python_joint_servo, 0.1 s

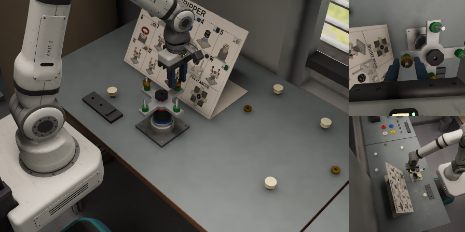R joints 15 13 122 0 45 78, 458 -105 155, -1 0 -100, -100 4 1, 33. Torso joints 517. Base. Camera -301 -833 1068, 50 49 -71, 70 -72 0
arm.servo_j([0.258, 0.233, 2.137, 0.001, 0.780, 1.356])
arm.gripper.move(0.033)
torso.move(0.517)
base.move(0.000, 0.000, 0.000)

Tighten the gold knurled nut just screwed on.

arm.servo_j([0.255, 0.231, 2.140, -0.005, 0.778, 0.866])
